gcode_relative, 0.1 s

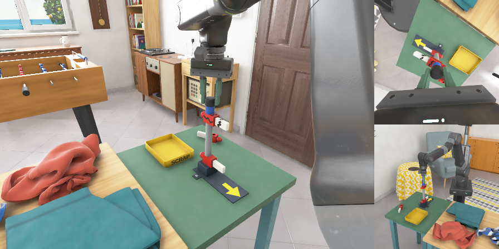R 485 -361 266, 0 0 -100, 96 26 0, 30. Base. Camera 183 185 493, 52 -73 -44, -82 -58 -1

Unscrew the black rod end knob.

G91 G1 X0.0 Y0.0 Z0.0 A0.0 B0.0 C10.1 S45.3
